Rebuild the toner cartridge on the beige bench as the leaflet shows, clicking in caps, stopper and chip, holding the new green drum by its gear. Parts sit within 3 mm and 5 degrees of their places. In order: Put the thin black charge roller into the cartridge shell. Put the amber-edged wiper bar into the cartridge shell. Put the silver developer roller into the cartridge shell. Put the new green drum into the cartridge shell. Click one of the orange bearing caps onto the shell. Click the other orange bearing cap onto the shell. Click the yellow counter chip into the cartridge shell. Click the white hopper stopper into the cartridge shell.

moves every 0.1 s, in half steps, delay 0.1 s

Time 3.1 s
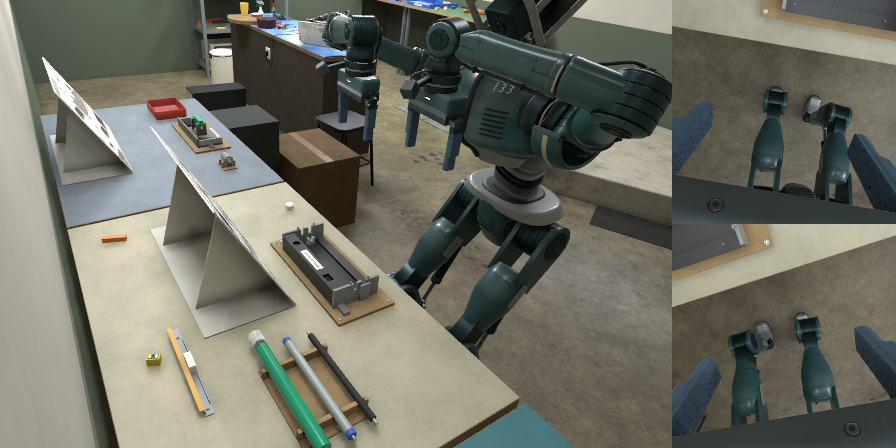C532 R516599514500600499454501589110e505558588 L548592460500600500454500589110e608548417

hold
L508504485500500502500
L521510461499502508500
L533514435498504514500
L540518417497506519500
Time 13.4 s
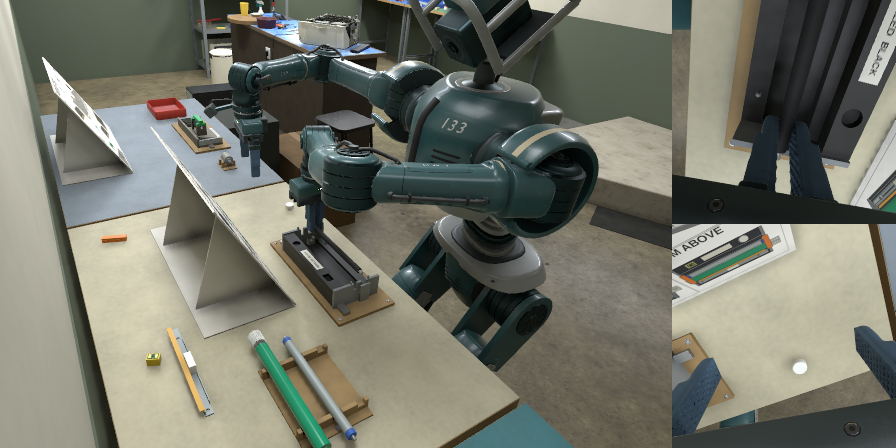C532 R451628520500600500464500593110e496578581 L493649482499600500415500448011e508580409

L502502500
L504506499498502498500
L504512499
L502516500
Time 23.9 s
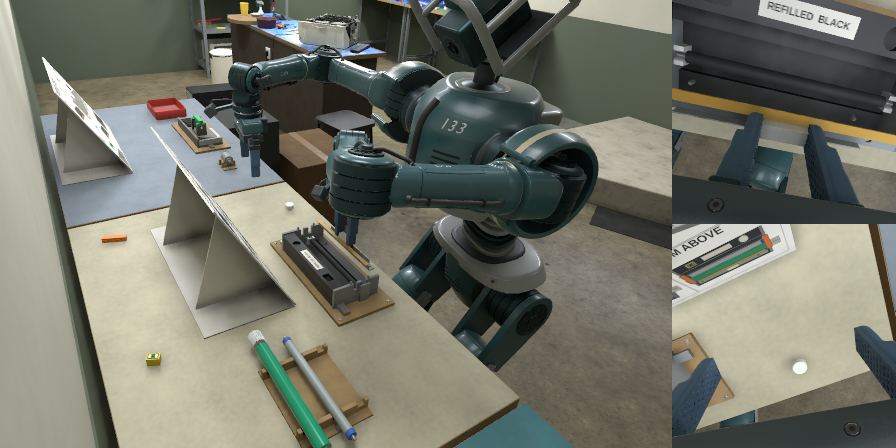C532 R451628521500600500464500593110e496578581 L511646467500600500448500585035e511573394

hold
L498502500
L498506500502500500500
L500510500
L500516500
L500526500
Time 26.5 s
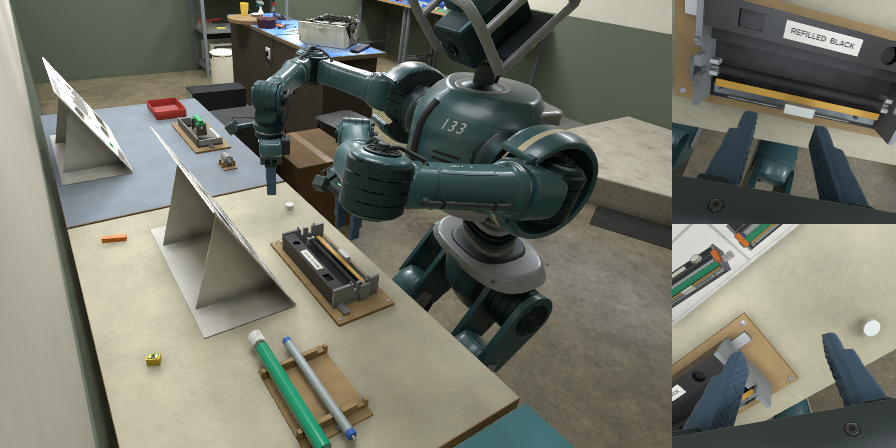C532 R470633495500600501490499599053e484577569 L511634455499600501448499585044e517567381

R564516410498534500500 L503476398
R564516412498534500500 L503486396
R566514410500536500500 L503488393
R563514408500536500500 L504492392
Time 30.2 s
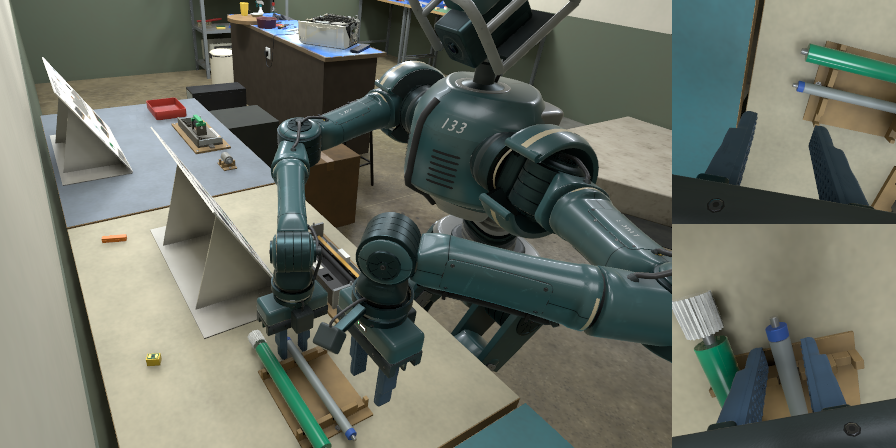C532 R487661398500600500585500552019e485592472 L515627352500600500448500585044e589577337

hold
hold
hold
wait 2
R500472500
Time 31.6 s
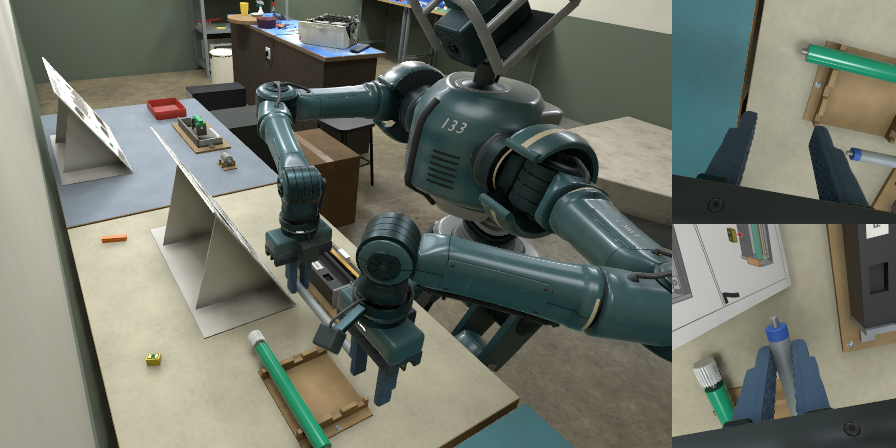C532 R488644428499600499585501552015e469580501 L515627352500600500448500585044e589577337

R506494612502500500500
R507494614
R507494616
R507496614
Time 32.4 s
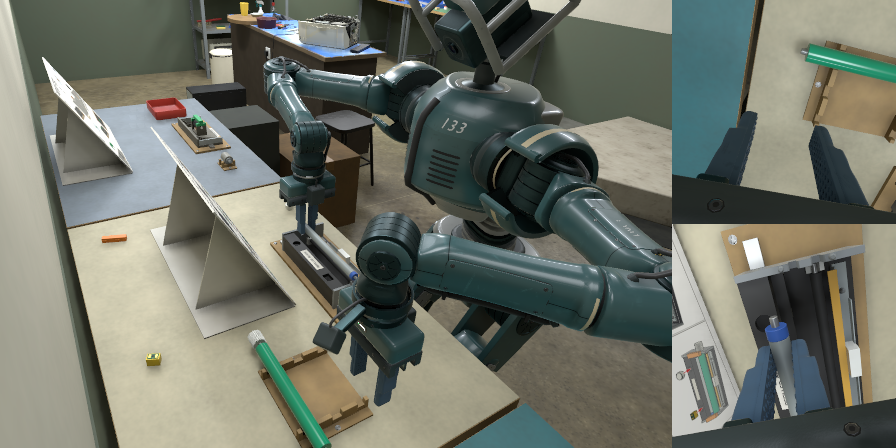C532 R490643475499600500585501552015e471579547 L515627352500600500448500585044e589577337

R502536530
R499526510
R501510504 L500500500
R500502500500500500500
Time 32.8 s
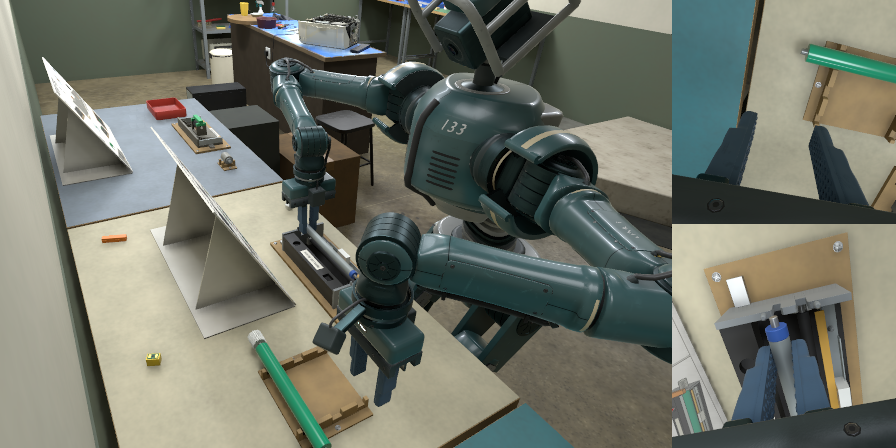C532 R490648479499600500585500552015e473581551 L515627352500600500448500585044e589577337

R500500500
hold
R500502500
R500506502498500498500
R500510502
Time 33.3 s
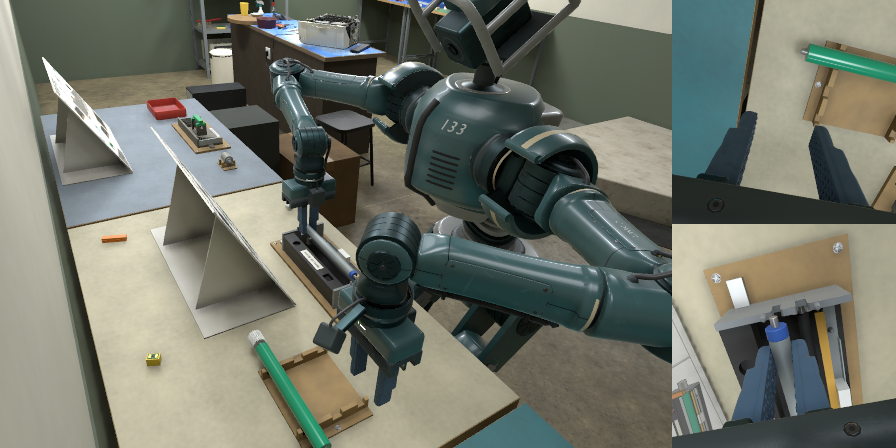C532 R490649479499600501585500552015e473582551 L515627352500600500448500585044e589577337

R502516500498500500500
R502526500
R500532500
R500528500
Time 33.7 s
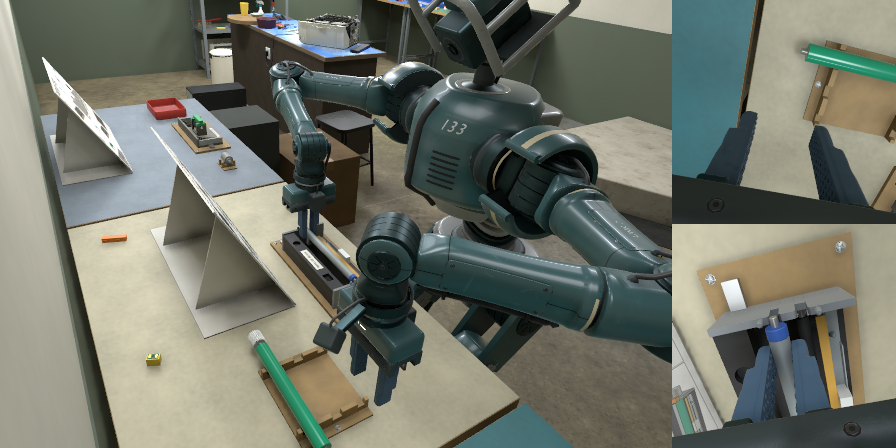C532 R490653479500600500585501552015e473584551 L515627352500600500448500585044e589577337

R500518500
R500508500
hold
hold
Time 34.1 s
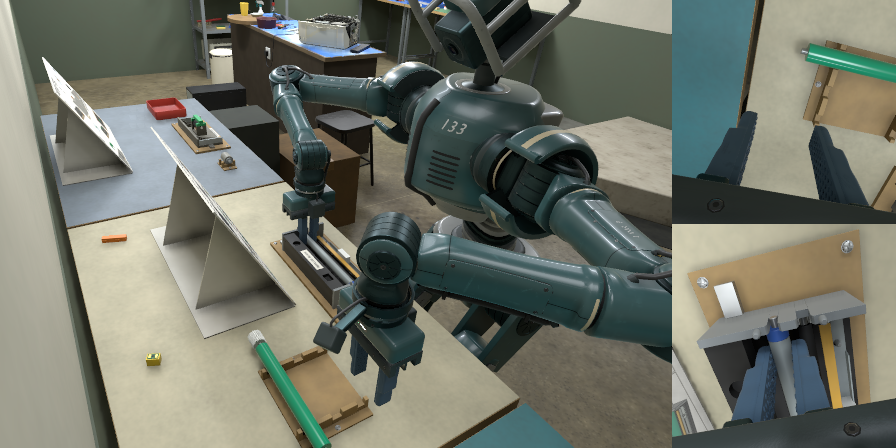C532 R490656479499600499585501552015e473585551 L515627352500600500448500585044e589577337

R500504500500500500510
R500504500500500500507
hold
hold
R500484500
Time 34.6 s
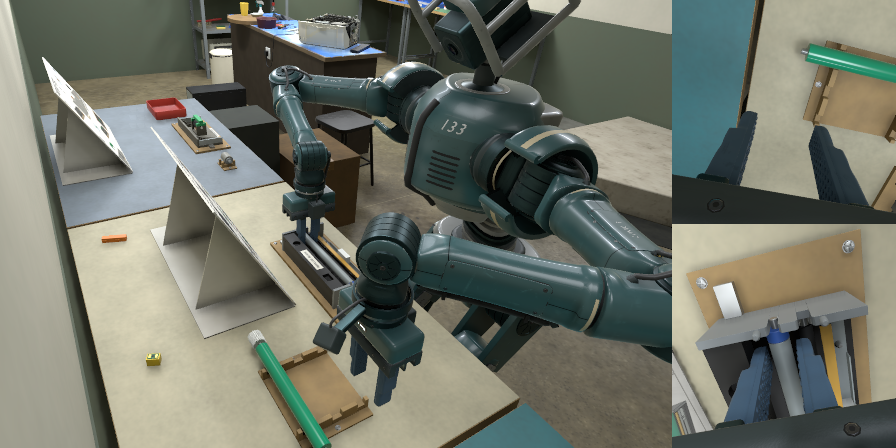C532 R490656479499600499585501552022e473586551 L515627352500600500448500585044e589577337

R500458500
R500438488500500500517
R502428469
R504442443502500500500e478464434
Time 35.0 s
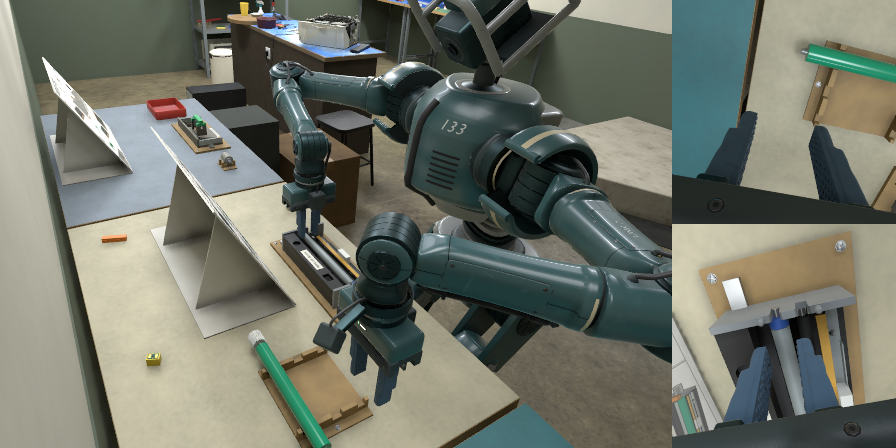C532 R490647477499600499585501552031e472580549 L515627352500600500448500585044e589577337

R506470416504500501500e471476397
R510494400504500501500e473488383
R509506396502500502500
R509508396502500502500
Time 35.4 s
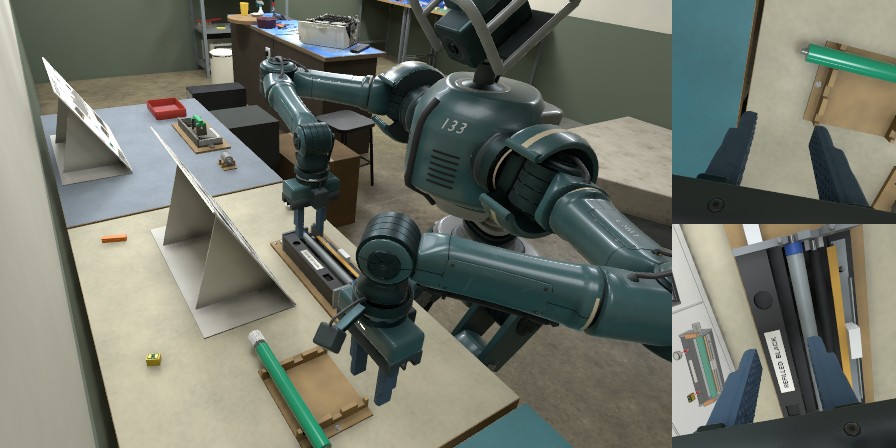C532 R492641459499600502585500552039e467577525 L515627352500600500448500585044e589577337

R507508394502500502500
R503508393502500502500
R495510396503500504500
R485510395
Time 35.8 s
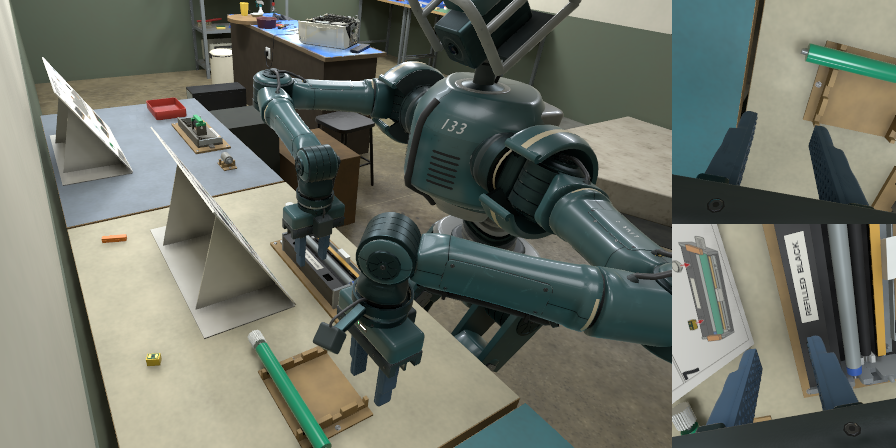C532 R494643433497600505585500552039e470579501 L515627352500600500448500585044e589577337

R473510401502500502500
R456510407502500502500
R437510416502500502500
R425512430503498504500
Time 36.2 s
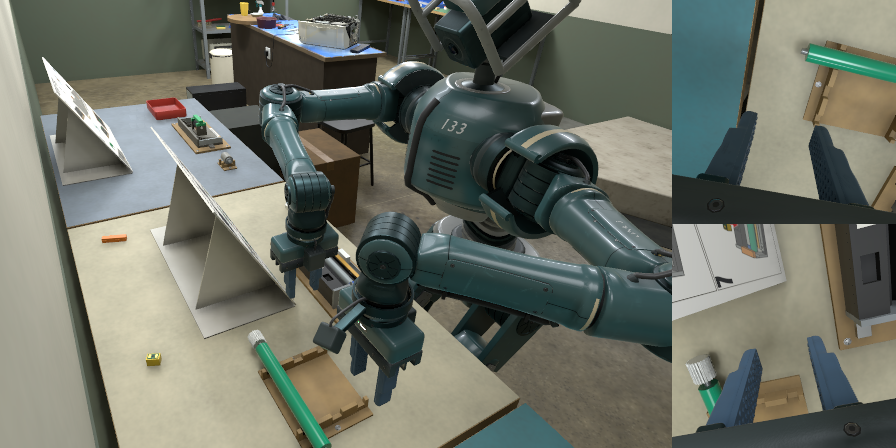C532 R487645415496600508585499552039e477581483 L515627352500600500448500585044e589577337

R425514444
R435520457500500502500
R454528472
R472526486
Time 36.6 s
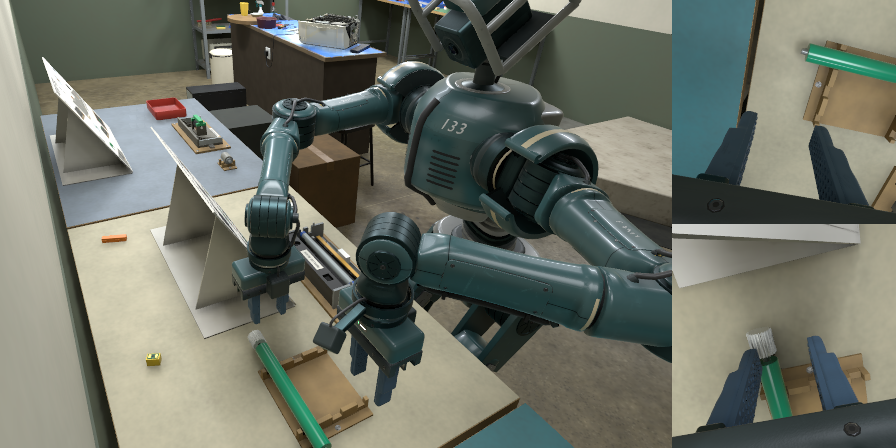C532 R474648404496599509585499552039e484585473 L515627352500600500448500585044e589577337

R485514496
R494504499
hold
hold
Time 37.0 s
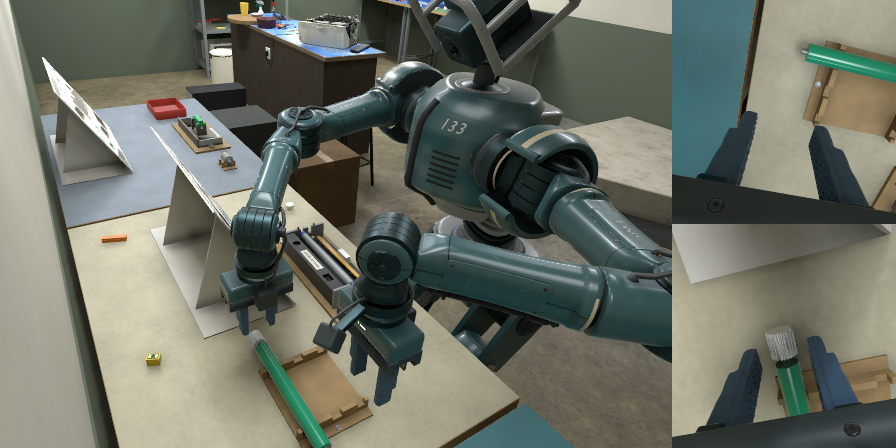C532 R471650402495599509585500552039e485586472 L515627352500600500448500585044e589577337

R496522501500500502500
R494542501
R496548499
R498540500
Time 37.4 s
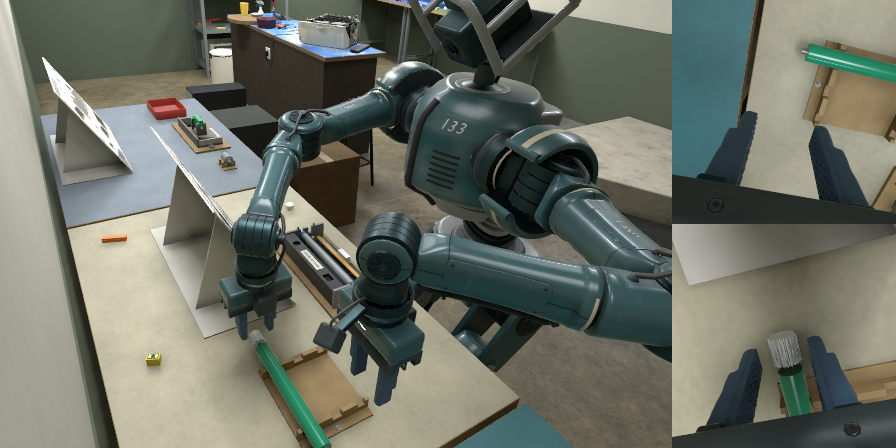C532 R470656402494599509585500552039e486590471 L515627352500600500448500585044e589577337

R500524500500498500500
hold
hold
R502498500500500500461
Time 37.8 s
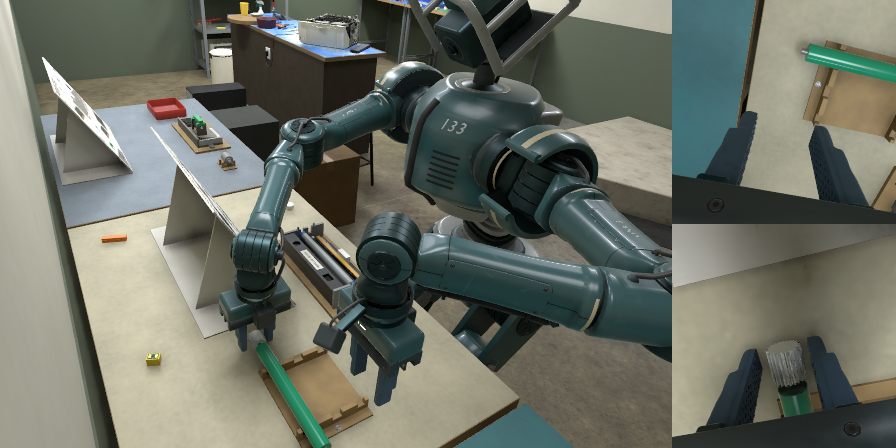C532 R470660402494599509585500553039e487592470 L515627352500600500448500585044e589577337

hold
R500500500
hold
hold
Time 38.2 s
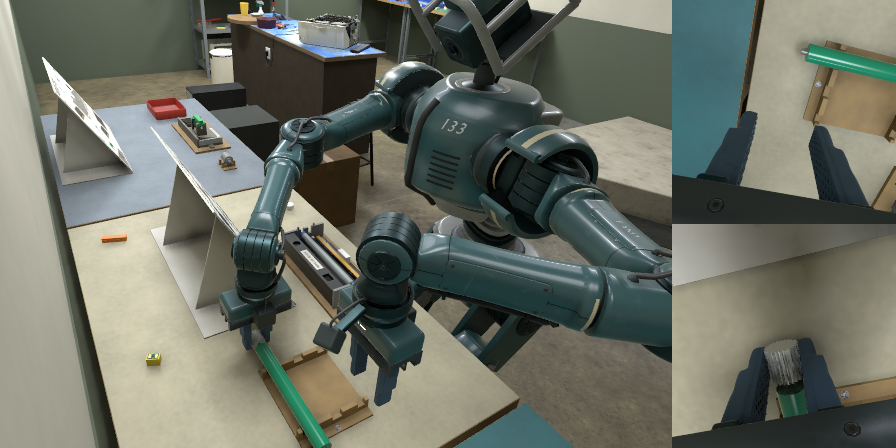C532 R470660402494599509585500553024e486591470 L515627352500600500448500585044e589577337

hold
R500472500
R503444504
R521432519
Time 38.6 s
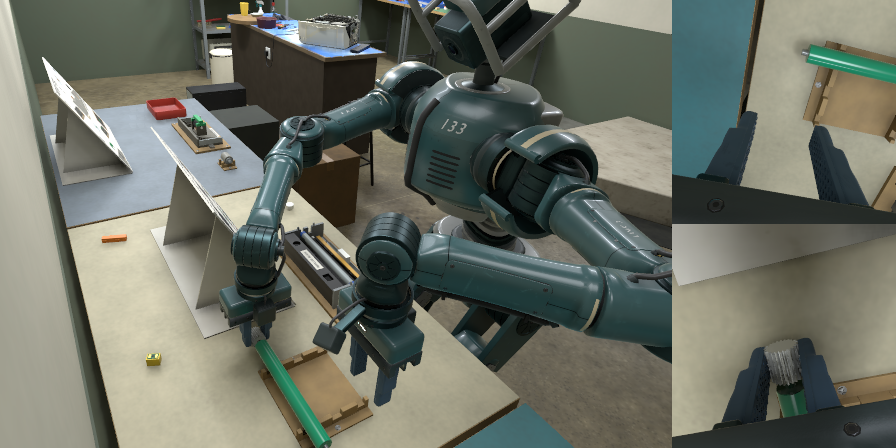C532 R471655403494599509585500553024e485588471 L515627352500600500448500585044e589577337

R544438538
R561456556
R571474569
R568488581
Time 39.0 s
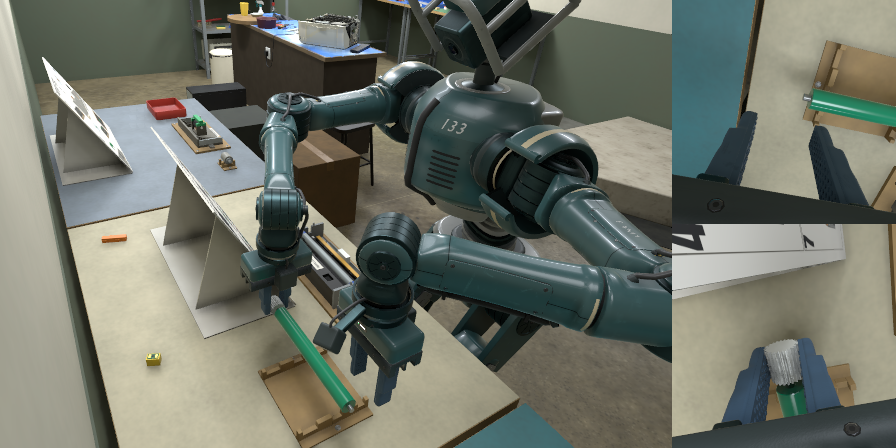C532 R482645414494599509585501553024e477581483 L515627352500600500448500585044e589577337

R558494591
R543496599
R529496603
R515494605
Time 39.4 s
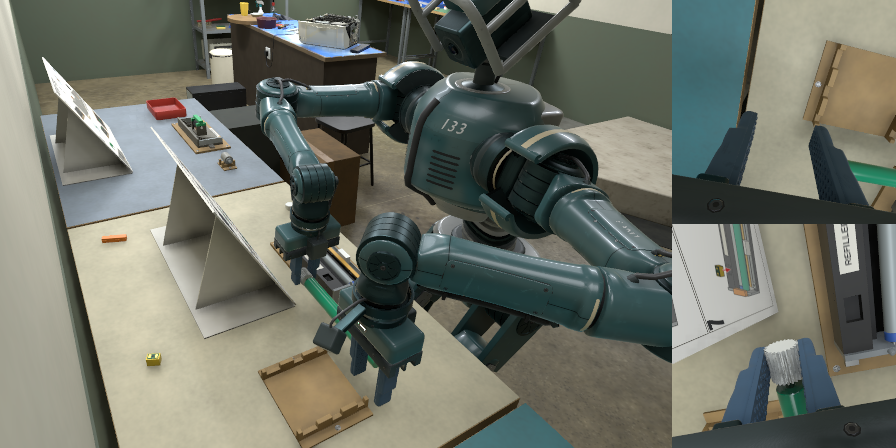C532 R492644434494599509585501553024e470578500 L515627352500600500448500585044e589577337

R508496608
R500496609500502500500
R496496610
R494496608e505488606
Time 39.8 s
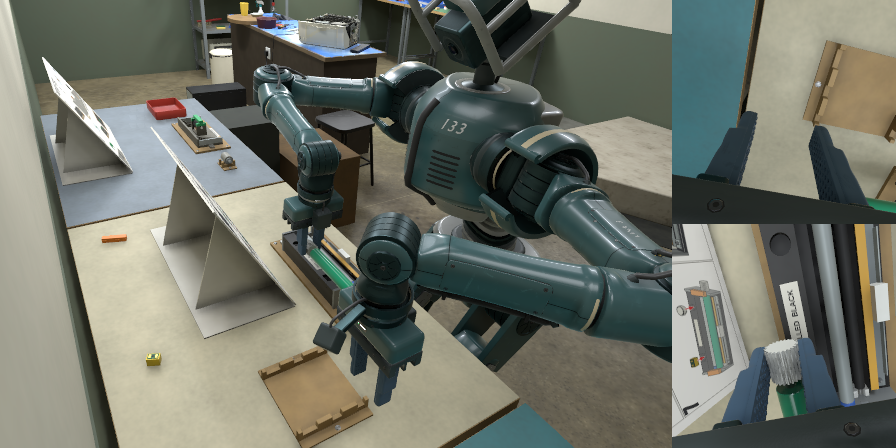C532 R492642460494599508585501552024e467577522 L515627352500600500448500585044e589577337

R492496608
R490496609
R490498609
R492504596
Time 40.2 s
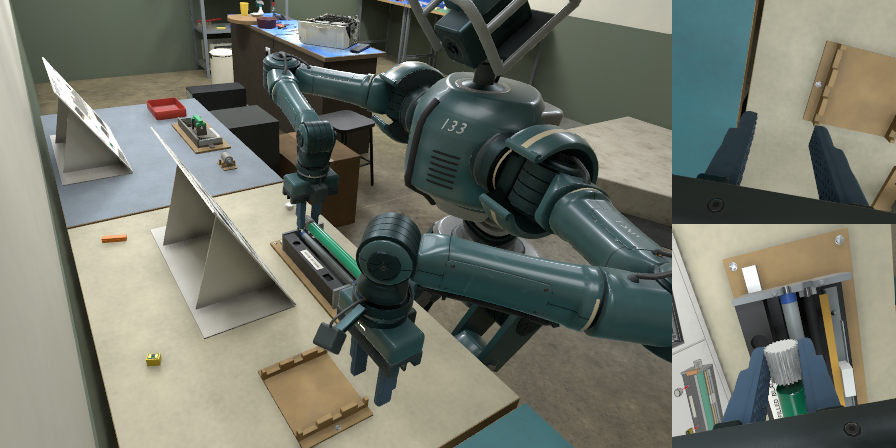C532 R489642480494599508585501552024e472576547 L515627352500600500448500585044e589577337

R492514584
R496528555
R498538525
R499528504
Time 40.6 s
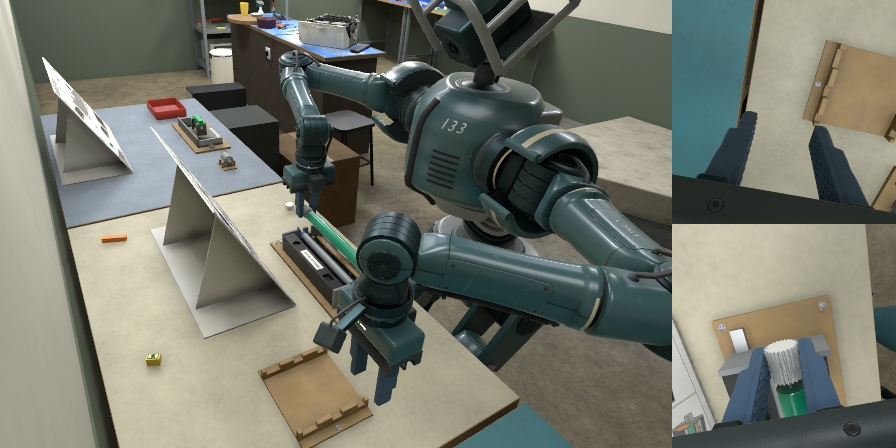C532 R488648492494599509585500552024e478579560 L515627352500600500448500585044e589577337

hold
R500500500500500500500
hold
hold
R500502500498500498500
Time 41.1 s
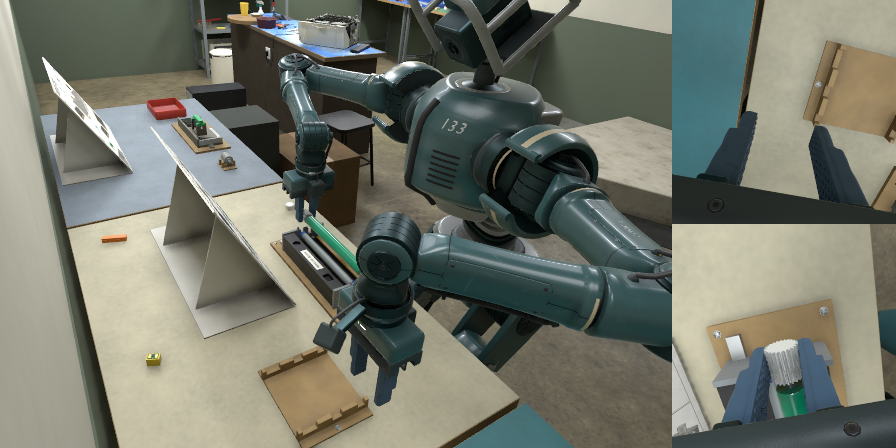C532 R488648492494599509585500552024e477580560 L515627352500600500448500585044e589577337

R500506500
R500510500
R500516500498500500500e500498500
R502526500e498508498
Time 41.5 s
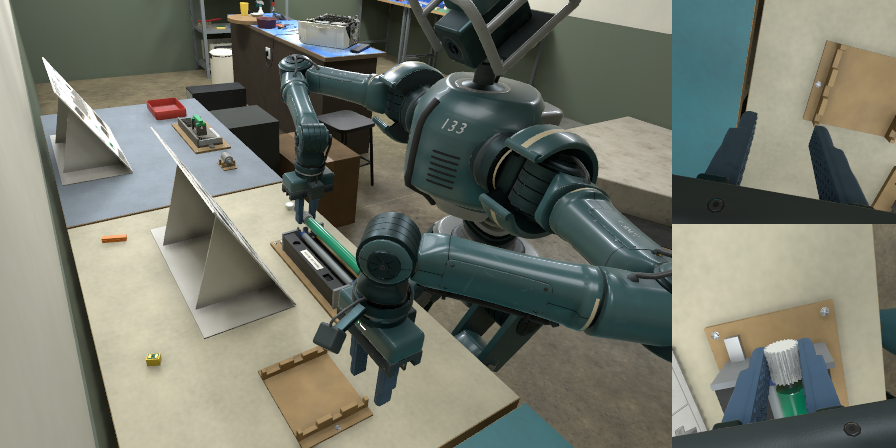C532 R488650492495600508585500552024e478581561 L515627352500600500448500585044e589577337

R502532500e497514496
R500528500
R500516500
R500510500
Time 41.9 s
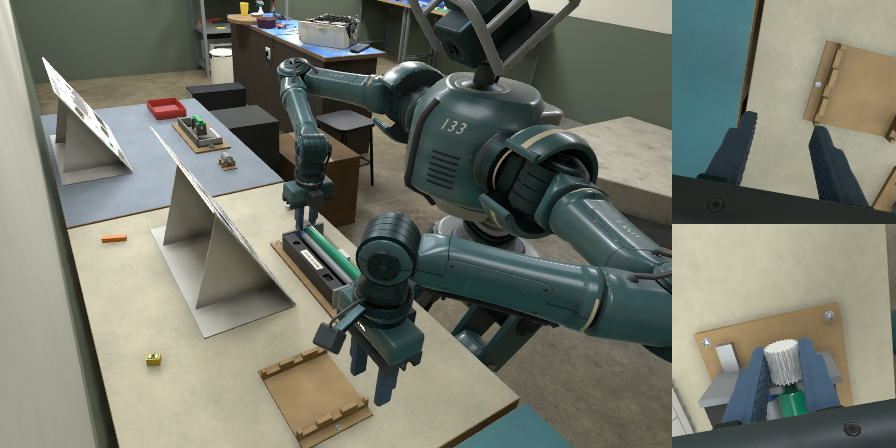C532 R488656492495600508585501552024e477583560 L515627352500600500448500585044e589577337

R500508500
hold
hold
R500504500502500500510
hold
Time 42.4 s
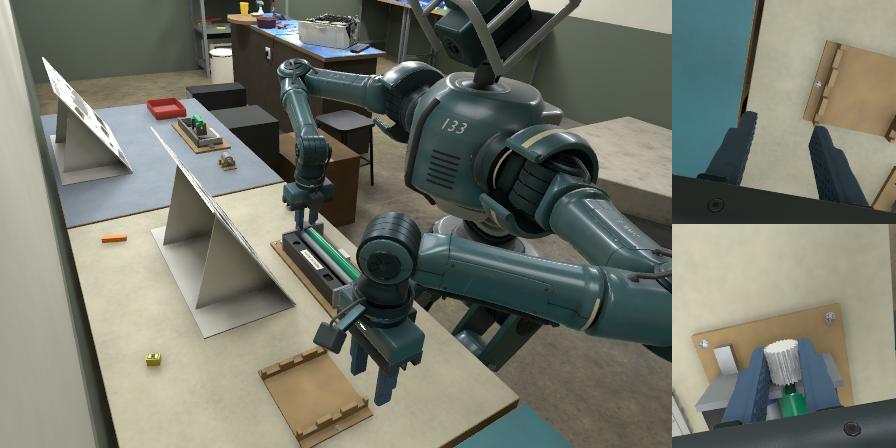C532 R488656492494600507585501552024e477583560 L515627352500600500448500585044e589577337

R500504500500500500500
hold
R500482500
R500454500
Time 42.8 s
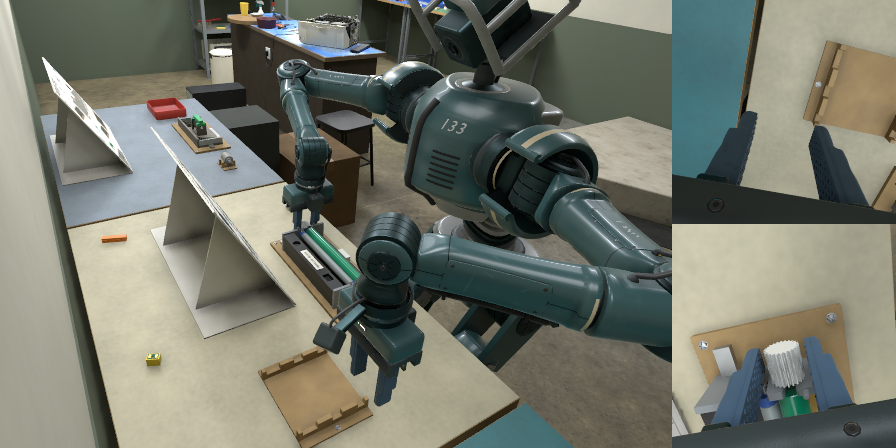C532 R488657492494600508585501552034e477583560 L515627352500600500448500585044e589577337

R499426506500506500536
R497412519500518500500
R488416544502530500500
R481438576504540499500
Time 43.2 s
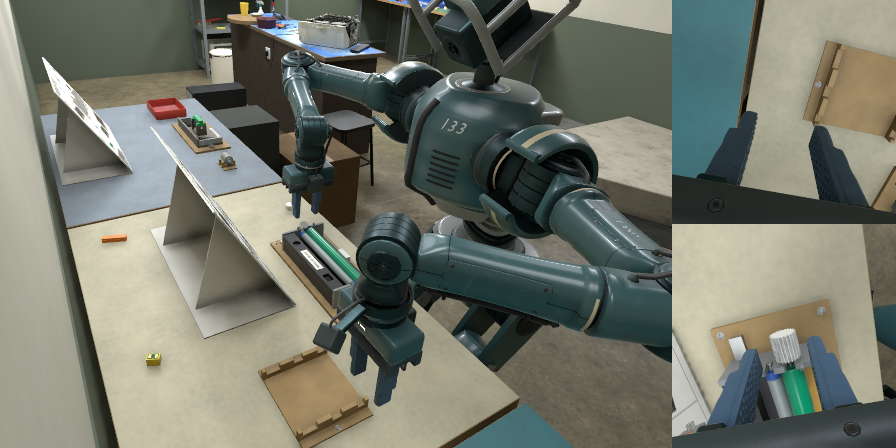C532 R487641495495600508589501545047e482576567 L515627352500600500448500585044e589577337

R474462597504548501500
R473480607504554501500
R472494611504556499500
R472502611504558499500
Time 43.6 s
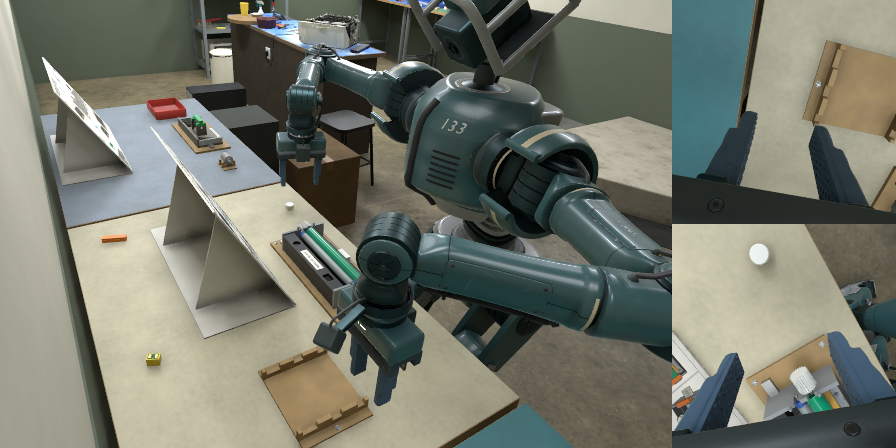C532 R481633518499599512600500505070e500579585 L515627352500600500448500585044e589577337

R472506611506558499500
R473508609506560499500
R473510607504560499500
R471510605504560499500
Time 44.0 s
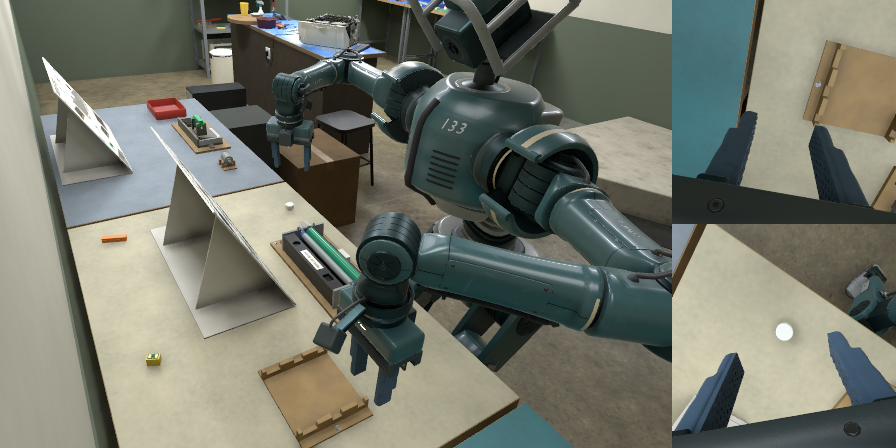C532 R475635538505599513595500467070e518583594 L515627352500600500448500585044e589577337

R464510600506560499500e538512511
R457510593506560497500e514508502
R440512575504560497500e485500496
R421512552504562497500
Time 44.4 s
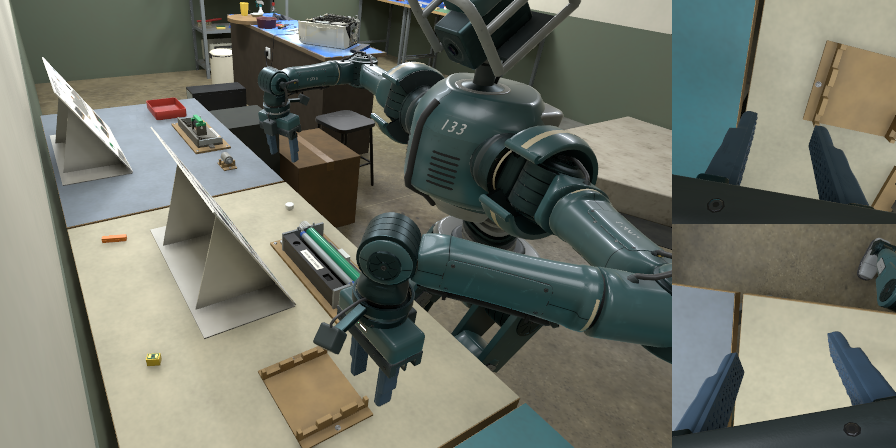C532 R466637559512599512571499429070e521584595 L515627352500600500448500585044e589577337

R410512517504560497500
R406510479504558499500
R408508449504558499500
R411508428502560498500e404478437
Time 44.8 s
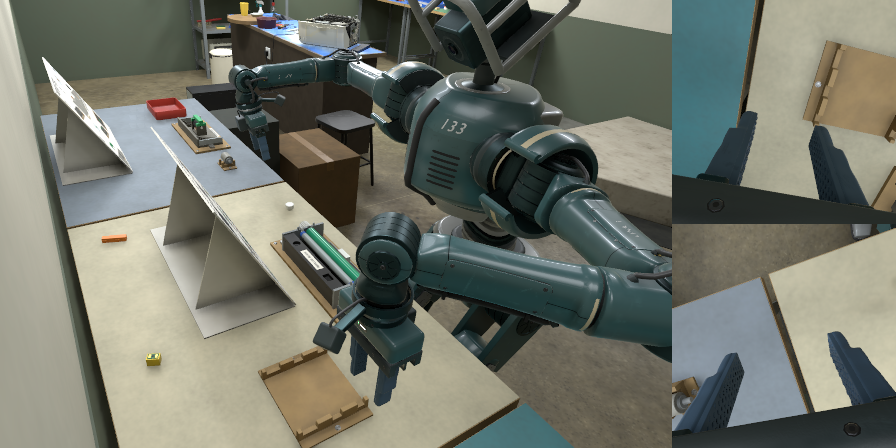C532 R448639560519598506533500406070e503581587 L515627352500600500448500585044e589577337

R415508417502560498500
R421508417502558500500
R421514413500556498500
R423520414500552498500
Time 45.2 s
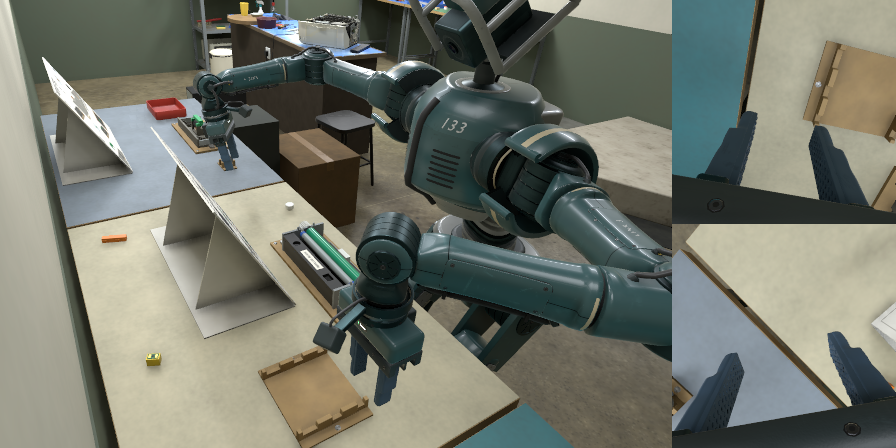C532 R428641541522597496484500401070e485579571 L515627352500600500448500585044e589577337

R428528420500548500500
R438538432500542500500
R452546448500534500500
R471550468500526500500
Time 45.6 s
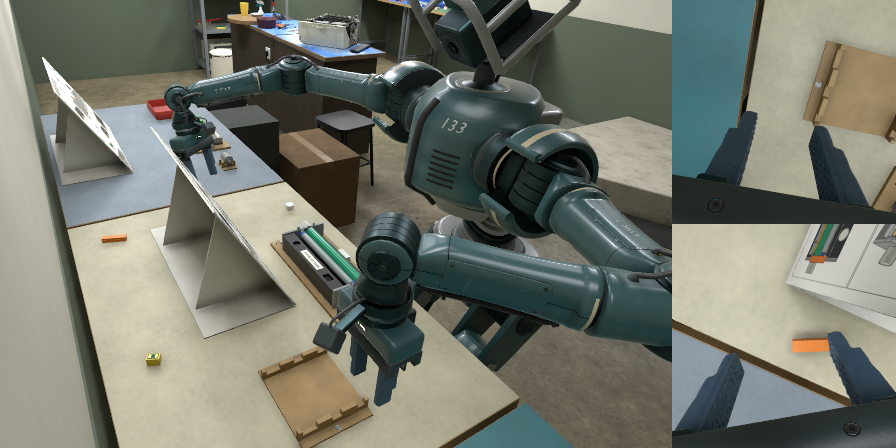C532 R416647527522597490457500410070e474583554 L515627352500600500448500585044e589577337

R486538484500516500500
R495518495
hold
hold
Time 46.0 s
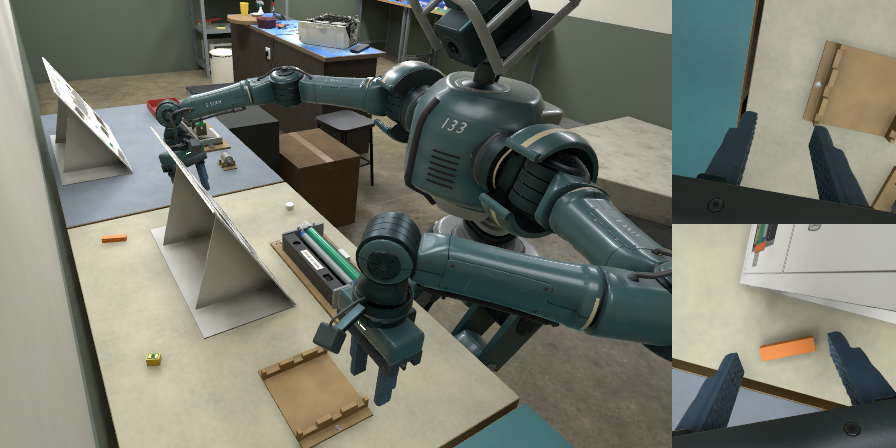C532 R413653524521597488448500415070e473586551 L515627352500600500448500585044e589577337

hold
R498522502
R495542505
R496550503
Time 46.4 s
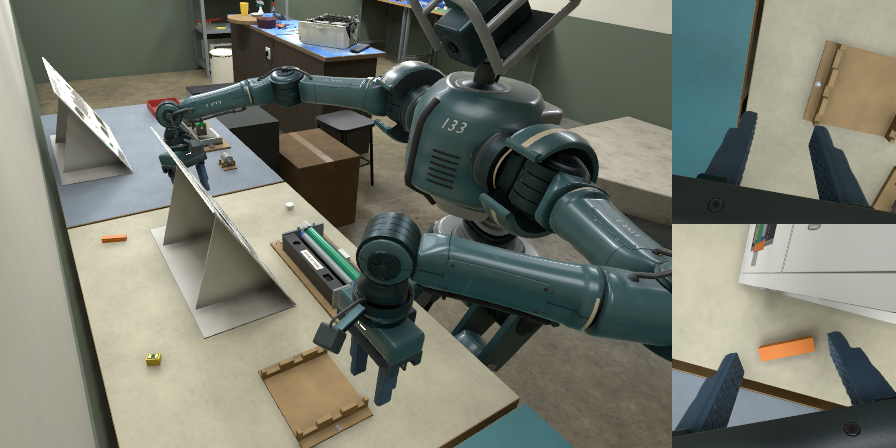C532 R413656524521597488448500415070e472588549 L515627352500600500448500585044e589577337

R498540500
R500522500
R500508500500500502500
hold
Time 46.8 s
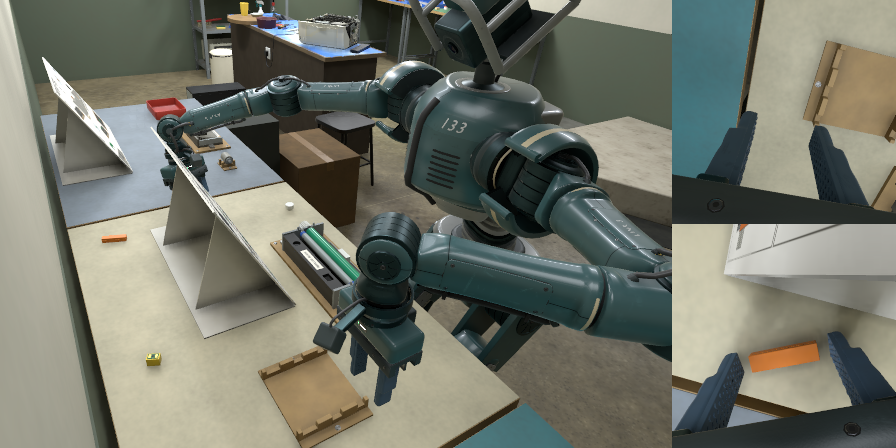C532 R413664524521597488448500415070e472591548 L515627352500600500448500585044e589577337

R500498502500500500460
R500498500500500500460
R500500498500500500460
R500500500500500500460
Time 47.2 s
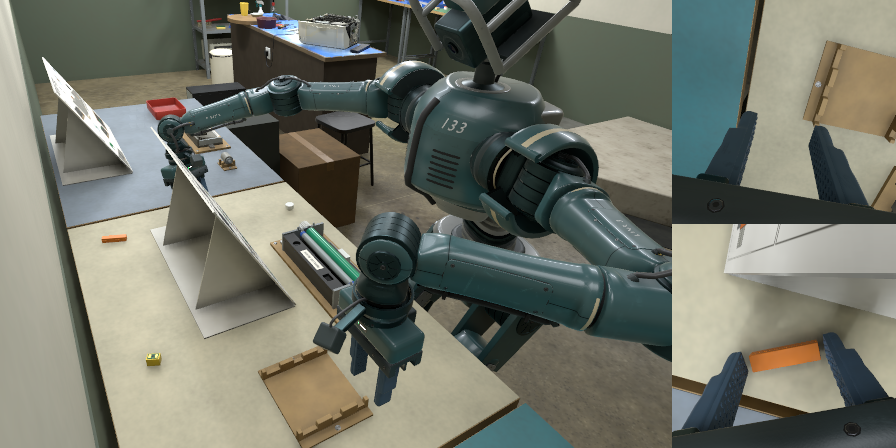C532 R413663524521597488448500414054e472591548 L515627352500600500448500585044e589577337

R500500500500500500490
R500500500500500500490
R500500500500500500490
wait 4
R502472502
R509446505500502500500
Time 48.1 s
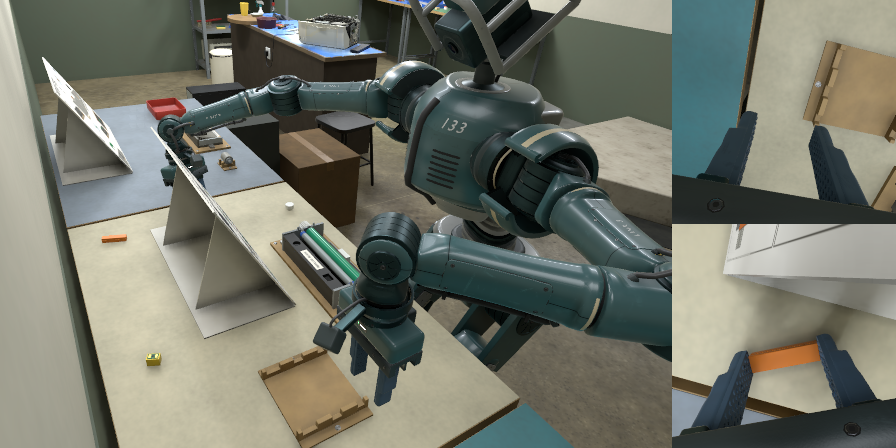C532 R413663524521597488448500414053e472590549 L515627352500600500448500585044e589577337

R533434515500506500500
R561440528500510500500e546456590 Le500502500
R580456537500512500500
R593474539498514498500
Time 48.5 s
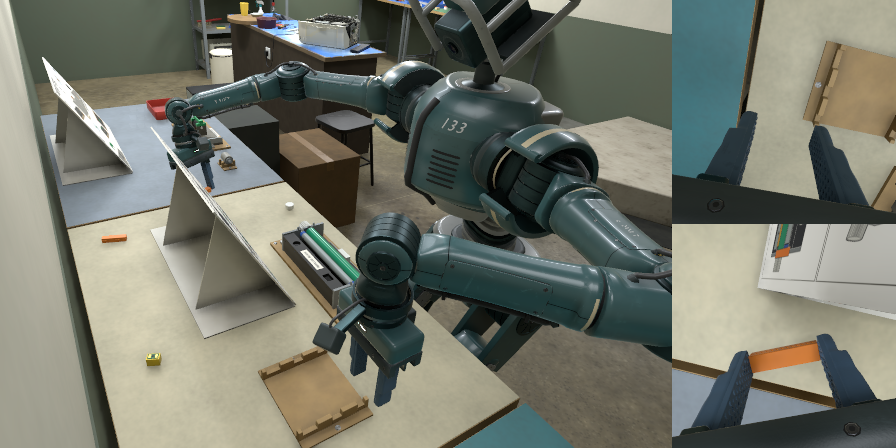C532 R421650529519597487444500417053e482581566 L515627352500600500448500585044e589577337

R600486532498514498500
R604490519500514498500
R602492495500514498500
R599490471500514498500
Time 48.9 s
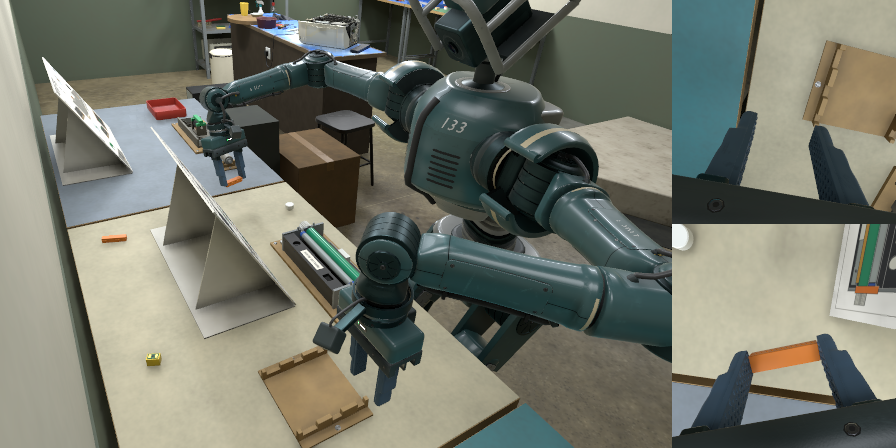C532 R442647534518597484435499424053e498581583 L515627352500600500448500585044e589577337

R594490450500516498500
R584490435500516498500
R574490425500516498500
R569492417500514500500
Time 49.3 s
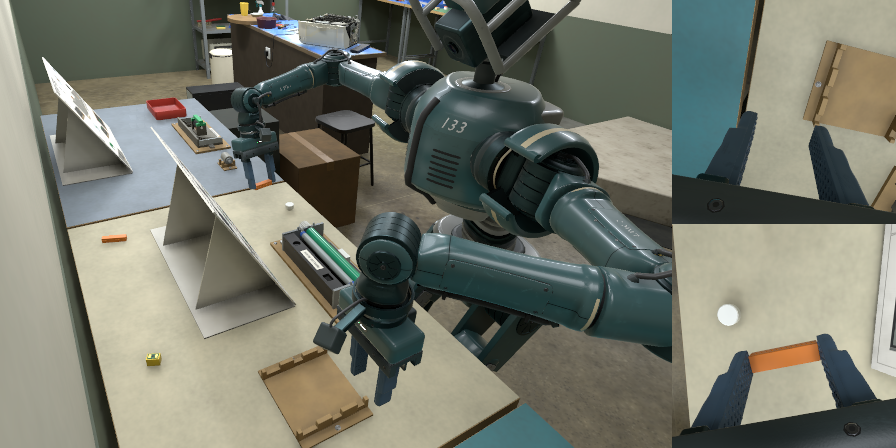C532 R462644523516597482427500431053e504582587 L515627352500600500448500585044e589577337

R566492412500514500500
R562490410500514500500e467490479 Le500500502
R558490413498514498500
R558492411498514498500
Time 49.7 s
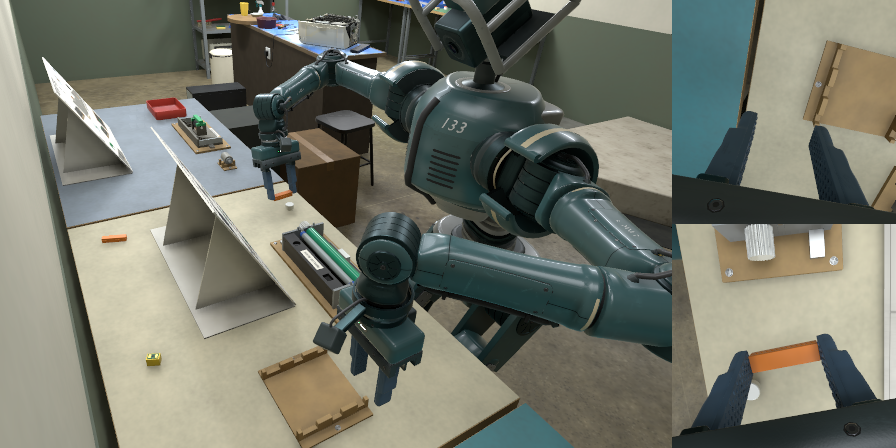C532 R476642505514597481420500440053e498580583 L515627352500600500448500585044e589577337

R555496417500512500500
R548502428500508500500
R537514446498506500500
R521524467498506500500
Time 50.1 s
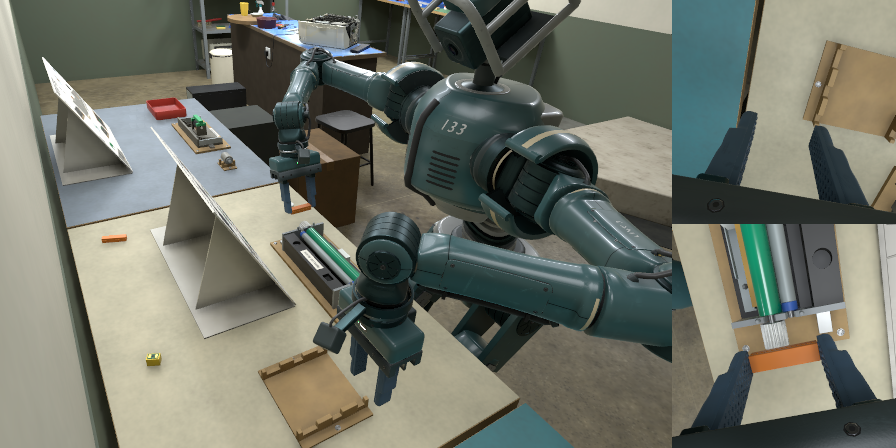C532 R488643488512597480416500446053e487579573 L515627352500600500448500585044e589577337

R510518484
hold
hold
hold
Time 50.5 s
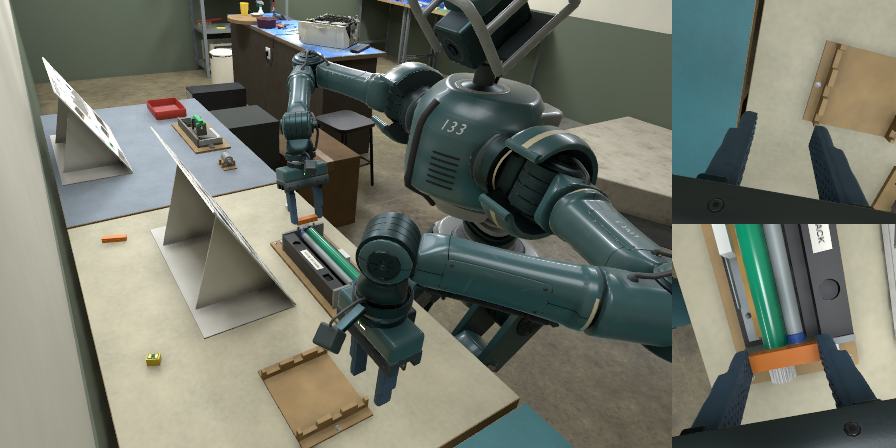C532 R489645486512597479415500448053e486580572 L515627352500600500448500585044e589577337

R498502502
R496506503
R498512502500500498500
R500514502
R500514500
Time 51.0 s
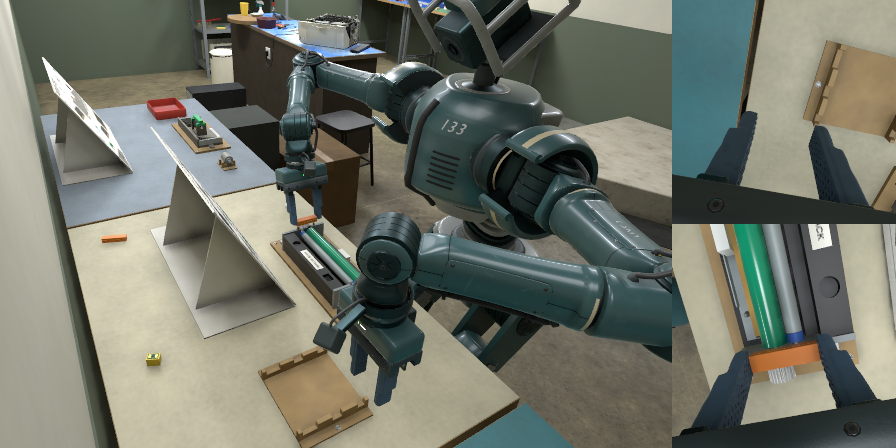C532 R489647486513597479415500448053e486581572 L515627352500600500448500585044e589577337

R500512500
R500516500
R500518500
R500516500
